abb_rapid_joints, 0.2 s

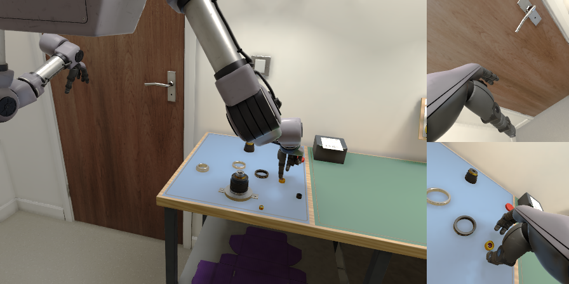R joints -20 35 88 25 -32 15, 360 -506 44, 0 0 -100, 99 -17 0, 50, tips 15 14 124, 23 79 125, 5 79 125, -11 40 66, -27 38 60. L joints -13 8 128 -11 -68 2, 419 353 252, 17 30 -94, -98 -2 -18, 96, tips 15 12 123, 26 -105 124, 5 -106 125, -16 -106 122, -40 -102 103. Torso joints 699. Base. Camera -592 -474 544, 89 21 -40, 25 -97 5
T_ROB_R: MoveAbsJ [-19.6,34.5,88.0,25.3,-32.2,15.0], vmax, fine, tool0;
T_ROB_R: g_MoveTo 49.8;
T_ROB_R: Set_thumb [15.2,14.3,124.4];
T_ROB_R: Set_index [23.4,79.0,125.3];
T_ROB_R: Set_middle [5.0,79.0,125.4];
T_ROB_R: Set_ring [-11.3,39.9,65.9];
T_ROB_R: Set_little [-27.0,37.5,59.6];
T_ROB_L: MoveAbsJ [-13.1,8.1,127.5,-11.3,-67.9,1.7], vmax, fine, tool0;
T_ROB_L: g_MoveTo 96.0;
T_ROB_L: Set_thumb [15.0,12.0,123.1];
T_ROB_L: Set_index [25.9,-105.4,124.4];
T_ROB_L: Set_middle [5.0,-106.2,125.3];
T_ROB_L: Set_ring [-16.1,-106.3,121.7];
T_ROB_L: Set_little [-39.7,-102.0,103.2];
Set_torso [698.9];
Set_base [0.0,0.0,0.0];

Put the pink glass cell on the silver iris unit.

T_ROB_R: MoveAbsJ [-18.9,33.5,86.4,25.5,-31.5,13.7], vmax, fine, tool0;
T_ROB_R: g_MoveTo 41.2;
T_ROB_R: Set_thumb [15.2,19.3,124.4];
T_ROB_R: Set_index [23.4,74.0,125.3];
T_ROB_R: Set_middle [5.0,74.0,125.4];
T_ROB_R: Set_ring [-11.3,39.9,66.0];
T_ROB_R: Set_little [-27.1,37.6,59.0];
Set_base [0.0,0.1,0.0];
